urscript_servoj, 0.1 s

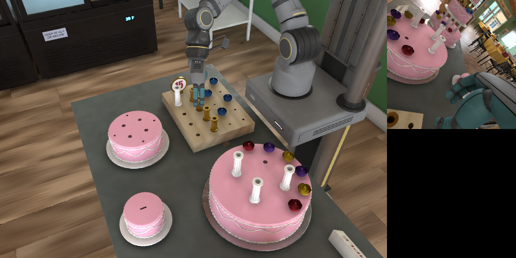R joints -87 -45 -82 122 -19 44 -49, 412 22 953, 0 0 -100, 52 86 1, 33, tips 13 17 104, 20 63 105, 5 62 105. Torso joints 501. Base. Camera 733 697 1571, -29 -65 -70, -91 42 -2
servoj([-1.5131, -0.7919, -1.4353, 2.1327, -0.3303, 0.7722, -0.8539])
rq_move(150)
set_thumb([0.013, 0.017, 0.104])
set_index([0.020, 0.063, 0.105])
set_middle([0.005, 0.062, 0.105])
set_torso([0.501])
set_base([0.000, 0.000, 0.0000])

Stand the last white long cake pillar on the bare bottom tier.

servoj([-1.4370, -0.8619, -1.5145, 2.0839, -0.3686, 0.8300, -0.9532])
set_index([0.020, 0.062, 0.105])
set_base([0.000, 0.000, -0.0001])
